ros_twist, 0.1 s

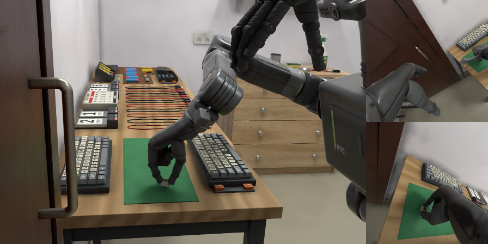R 578 37 30, 0 0 -100, 93 -37 0, 3, tips 15 33 124, 16 58 125, 7 44 68, -10 41 60, -21 40 55. L 462 300 320, 0 0 -100, -100 0 0, 96, tips 15 12 123, 21 -106 124, 4 -106 125, -13 -107 122, -28 -104 102. Base. Camera 678 793 387, -17 -94 -29, -99 16 4

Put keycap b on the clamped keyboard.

right_twist: {linear: {x: -0.177, y: -0.132, z: 0.051}, angular: {x: 0.01, y: 0.00, z: 0.30}}
right_gripper: {position: 0.000}
right_thumb: {thumb_x: 0.000, thumb_y: 0.000, thumb_z: 0.000}
right_index: {index_x: 0.000, index_y: 0.000, index_z: 0.000}
right_middle: {middle_x: 0.000, middle_y: 0.000, middle_z: 0.000}
right_ring: {ring_x: 0.000, ring_y: 0.000, ring_z: 0.000}
right_little: {little_x: 0.000, little_y: 0.000, little_z: 0.000}
left_twist: {linear: {x: 0.000, y: 0.000, z: 0.000}, angular: {x: 0.00, y: 0.00, z: 0.00}}
left_gripper: {position: 0.096}
left_thumb: {thumb_x: 0.000, thumb_y: 0.000, thumb_z: 0.000}
left_index: {index_x: 0.000, index_y: 0.000, index_z: 0.000}
left_middle: {middle_x: 0.000, middle_y: 0.000, middle_z: 0.000}
left_ring: {ring_x: 0.000, ring_y: 0.000, ring_z: 0.000}
left_little: {little_x: 0.000, little_y: 0.000, little_z: 0.000}
cmd_vel: {linear: {x: 0.000, y: 0.000}, angular: {z: 0.00}}
